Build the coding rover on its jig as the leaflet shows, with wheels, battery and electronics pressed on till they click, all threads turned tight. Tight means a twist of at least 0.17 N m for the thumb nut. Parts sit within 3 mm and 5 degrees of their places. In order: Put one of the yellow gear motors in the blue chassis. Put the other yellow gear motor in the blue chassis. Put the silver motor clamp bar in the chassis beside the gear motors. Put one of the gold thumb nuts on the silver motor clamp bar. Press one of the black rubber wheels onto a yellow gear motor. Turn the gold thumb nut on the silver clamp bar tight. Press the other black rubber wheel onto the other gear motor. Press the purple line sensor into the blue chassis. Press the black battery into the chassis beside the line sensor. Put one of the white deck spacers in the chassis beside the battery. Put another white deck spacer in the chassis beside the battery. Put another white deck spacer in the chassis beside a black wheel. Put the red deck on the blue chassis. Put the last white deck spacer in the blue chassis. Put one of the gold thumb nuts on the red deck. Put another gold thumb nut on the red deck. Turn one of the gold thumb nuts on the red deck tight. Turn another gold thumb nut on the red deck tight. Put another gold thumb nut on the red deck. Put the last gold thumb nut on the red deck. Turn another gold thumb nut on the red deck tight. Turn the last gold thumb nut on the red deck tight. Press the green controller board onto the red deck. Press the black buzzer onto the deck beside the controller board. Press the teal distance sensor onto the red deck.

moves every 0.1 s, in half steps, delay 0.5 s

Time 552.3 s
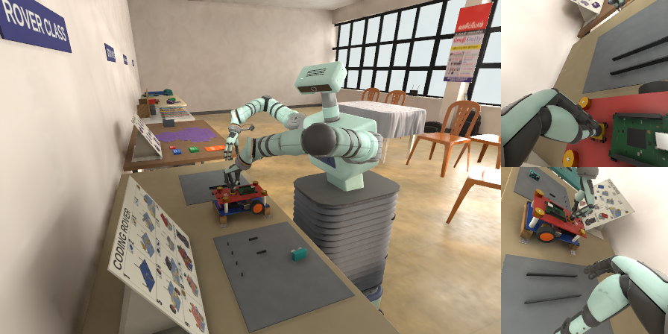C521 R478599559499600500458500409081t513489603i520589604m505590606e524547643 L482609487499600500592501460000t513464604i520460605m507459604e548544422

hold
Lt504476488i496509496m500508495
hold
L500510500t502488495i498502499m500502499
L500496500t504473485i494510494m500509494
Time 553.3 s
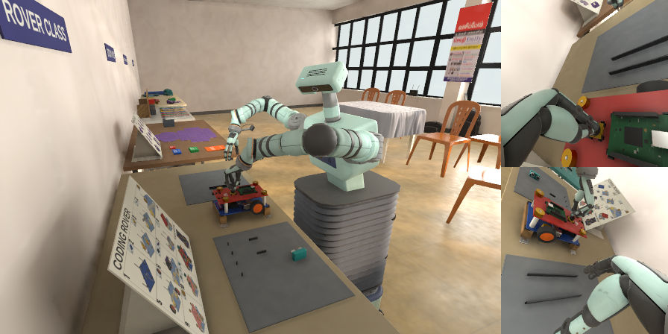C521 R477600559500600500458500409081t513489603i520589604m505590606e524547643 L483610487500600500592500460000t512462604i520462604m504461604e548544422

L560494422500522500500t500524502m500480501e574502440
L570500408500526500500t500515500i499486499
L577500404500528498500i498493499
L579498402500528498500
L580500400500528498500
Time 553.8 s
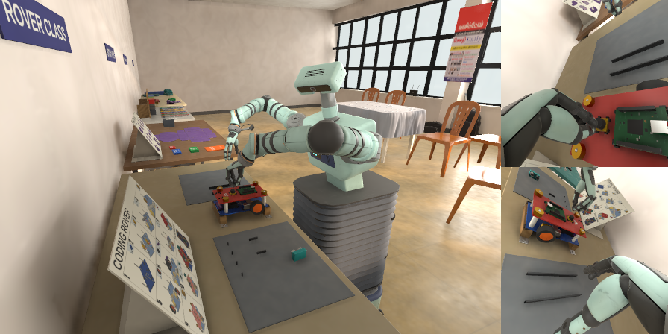C521 R477599559500600500458500409081t513489603i520589604m505590606e524547643 L488604481499600499589500455009t513471604i521450606m506448606e556542415

L580506400500530498500
L578514402500530498500
L578534402499528498500
L578554402499528498500
L575566405500528498500
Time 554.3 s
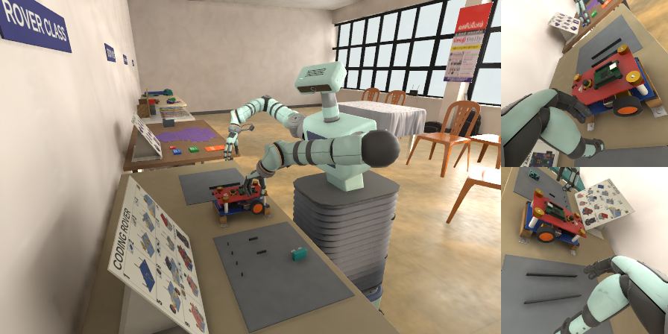C521 R477599559500600500458500409081t513489603i520589604m505590606e524547643 L508605454499600500574501433037t513485604i520436606m505436606e586545399

L568568414500526498500
L551552436499518498500
L532530461498512500500
L516512483
L505502497
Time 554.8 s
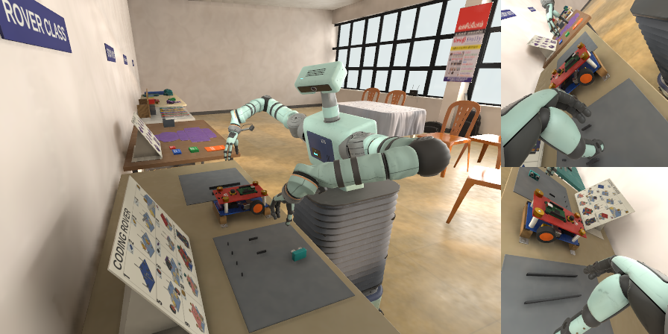C521 R477599559500600500458500409081t513489603i520589604m505590606e524547643 L529616427499600500554501416037t513485604i520435606m505436606e608548397

hold
L502498500
L502500500
L502504500500500498500
L502510500
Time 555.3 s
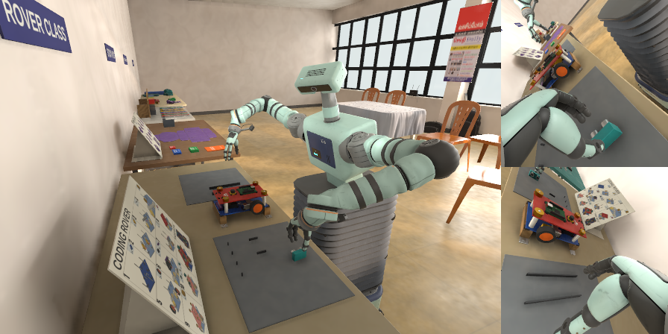C521 R477599559500600500458500409081t513489603i520589604m505590606e524547643 L537624417499600500545500411037t513485604i520435606m505436606e611550397

L502522500
L501530502
L501526502
L500514500t500497500i500503500m500503500
L502506500t500494500i500505500m500505500e490500500
Li500505500m500505500e492496500
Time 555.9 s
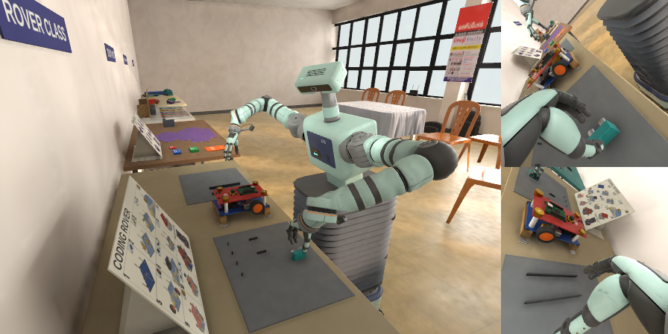C521 R477599559500600500458500409081t513489603i520589604m505590606e524547643 L537628417500600500545500411037t513485604i520435606m505436606e610551397

Lt500495500i500506500m500506500
Lt500496500i500506500m500506500
Lt500496500i500506500m500506500
Lt500496500i500506500m500506500
Lt499500500i500502500m500501500
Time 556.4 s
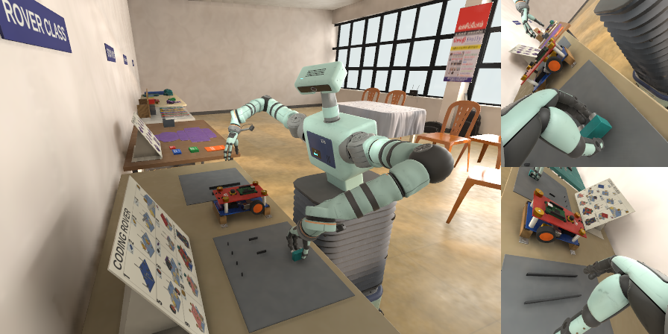C521 R477599559500600500458500409081t513489603i520589604m505590606e524547643 L537632417500600500545500411029t513481604i520439606m505440606e608552396

Lt500494499i500503499m500503499
Lt501488497i499505498m500505497
L502496500t501484495i499507497m500507496
L502484500
L500468502t501484495i499508498m500508497
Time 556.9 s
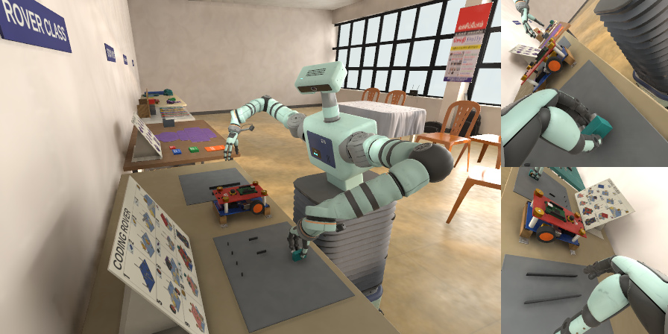C521 R477599559500600500458500409081t513489603i520589604m505590606e524547643 L537632417500600500545500411020t513479605i520446606m505446606e608552396

L491446510500494500500
L478426523500486500500
L454416546500470500500
L430412569500456500500
L414418582500448500500
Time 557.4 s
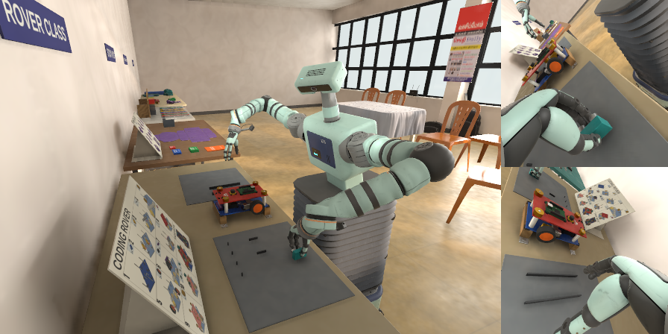C521 R477599559500600500458500409081t513489603i520589604m505590606e524547643 L537629417500600500545500411018t513477604i520446605m506446605e609551396

L406430588500444500500
L403454592500442502500e404482507
L403474592500440502500
L405488592501440502500
L405496592501442502500
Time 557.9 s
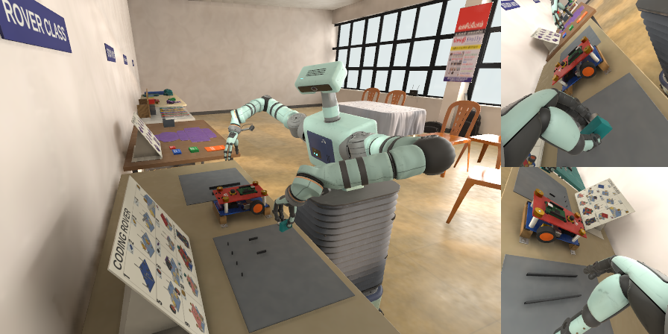C521 R477599559500600500458500409081t513489603i520589604m505590606e524547643 L522607432501600499571499429018t513477604i520446605m506446605e605547397

L405498592500442502500
L405498592500440502500
L406500588500442502500
L414500582498446501500e391486619
L435504564498458501500t502484496e421492604
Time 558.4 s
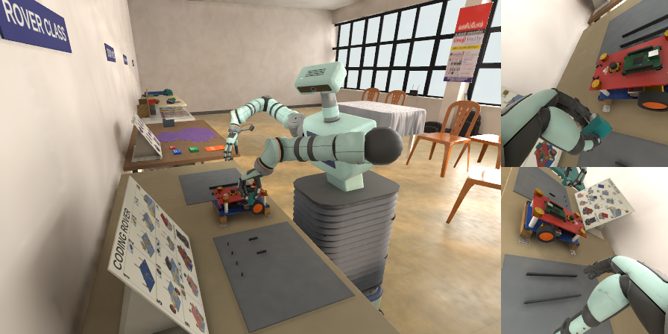C521 R477599559500600500458500409081t513489603i520589604m505590606e524547643 L495601457502600500597498478018t513477604i520446605m506446605e573542405

L459510543499472504500
L481520520500484502500
L495524503
L501514496
hold
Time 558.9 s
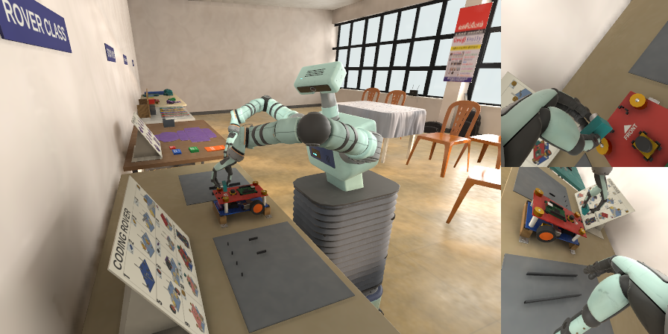C521 R477600559500600500458500409081t513489603i520589604m505590606e524547643 L470601480502600500596498528018t513477604i520446605m506446605e542537433

L504498499
hold
L502498499
L504508501504504501500
L506518501508506500500
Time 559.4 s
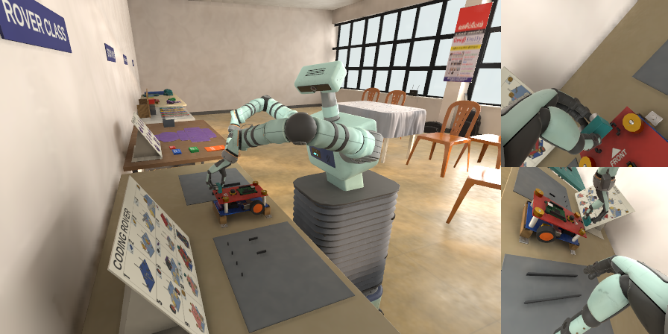C521 R477599559500600500458500409081t513489603i520589604m505590606e524546643 L467605482501600500594499534018t513477605i520446606m506446605e539539437

L504516499
L501508496
L499504496
L501504496
L503504497
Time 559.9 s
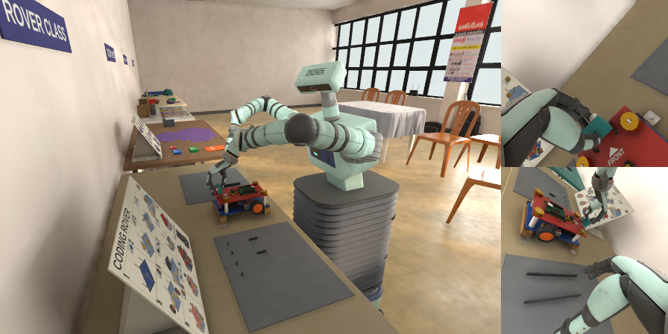C521 R477599559500600500458500409081t513489603i520589604m505590606e524546643 L468608483501600503595498532018t513477605i520446606m506446605e539541436

L502506499t503484495m499508497
hold
hold
hold
L504504501t504474490i498514495m499513495
